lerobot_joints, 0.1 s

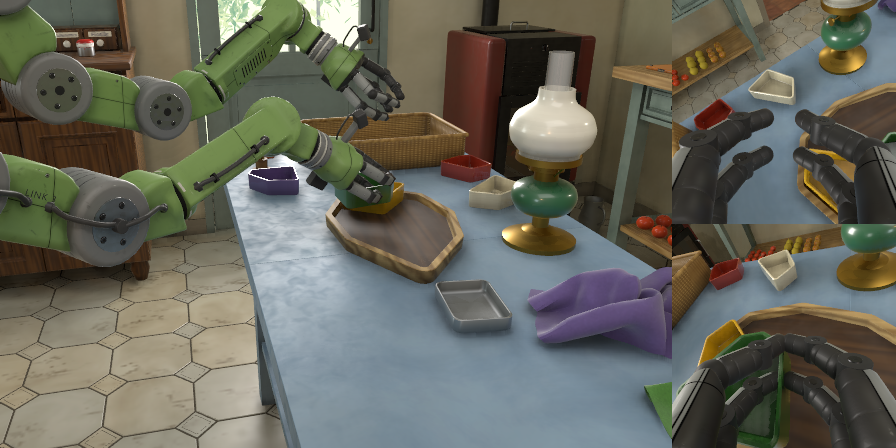R joints -41 6 42 56 146 56 -65, 636 201 100, 78 35 -52, 25 -93 -26, 0, tips 18 -4 145, 18 5 145, -18 5 145, -18 -8 146. L joints 28 19 40 62 67 -99 62, 708 364 200, 74 -27 -62, -51 -82 -25, 17, tips 18 16 147, 18 -17 147, -18 -17 147, -18 16 147. Torso joints 640. Base. Camera 315 -772 444, 22 90 -38, 97 -25 -1
{"right_j1.pos": -40.8, "right_j2.pos": 6.3, "right_j3.pos": 42.0, "right_j4.pos": 55.7, "right_j5.pos": 146.0, "right_j6.pos": 55.6, "right_j7.pos": -65.3, "right_grip.pos": 0, "right_thumb_x.pos": 18.4, "right_thumb_y.pos": -3.7, "right_thumb_z.pos": 144.8, "right_index_x.pos": 18.4, "right_index_y.pos": 5.5, "right_index_z.pos": 145.0, "right_middle_x.pos": -18.4, "right_middle_y.pos": 5.3, "right_middle_z.pos": 144.9, "right_ring_x.pos": -18.4, "right_ring_y.pos": -8.4, "right_ring_z.pos": 146.0, "left_j1.pos": 28.0, "left_j2.pos": 19.1, "left_j3.pos": 40.1, "left_j4.pos": 61.7, "left_j5.pos": 66.7, "left_j6.pos": -99.1, "left_j7.pos": 61.6, "left_grip.pos": 13, "left_thumb_x.pos": 18.4, "left_thumb_y.pos": 16.5, "left_thumb_z.pos": 146.6, "left_index_x.pos": 18.4, "left_index_y.pos": -16.6, "left_index_z.pos": 146.6, "left_middle_x.pos": -18.4, "left_middle_y.pos": -16.9, "left_middle_z.pos": 146.7, "left_ring_x.pos": -18.4, "left_ring_y.pos": 16.3, "left_ring_z.pos": 146.7, "t1.pos": 639.9, "forward.pos": 0.0, "left.pos": 0.0, "turn_left.pos": 0.0}

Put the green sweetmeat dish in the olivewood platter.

{"right_j1.pos": -40.7, "right_j2.pos": 6.3, "right_j3.pos": 41.5, "right_j4.pos": 55.5, "right_j5.pos": 146.2, "right_j6.pos": 55.0, "right_j7.pos": -64.6, "right_grip.pos": 0, "right_thumb_x.pos": 18.4, "right_thumb_y.pos": 21.6, "right_thumb_z.pos": 128.2, "right_index_x.pos": 18.4, "right_index_y.pos": -30.6, "right_index_z.pos": 118.1, "right_middle_x.pos": -18.4, "right_middle_y.pos": -30.4, "right_middle_z.pos": 118.2, "right_ring_x.pos": -18.4, "right_ring_y.pos": 30.6, "right_ring_z.pos": 117.7, "left_j1.pos": 28.0, "left_j2.pos": 19.1, "left_j3.pos": 40.1, "left_j4.pos": 61.7, "left_j5.pos": 66.8, "left_j6.pos": -99.1, "left_j7.pos": 61.5, "left_grip.pos": 13, "left_thumb_x.pos": 18.4, "left_thumb_y.pos": 16.5, "left_thumb_z.pos": 146.6, "left_index_x.pos": 18.4, "left_index_y.pos": -16.3, "left_index_z.pos": 147.0, "left_middle_x.pos": -18.4, "left_middle_y.pos": -17.1, "left_middle_z.pos": 147.2, "left_ring_x.pos": -18.4, "left_ring_y.pos": 16.3, "left_ring_z.pos": 146.7, "t1.pos": 639.9, "forward.pos": 0.0, "left.pos": -0.1, "turn_left.pos": 0.0}
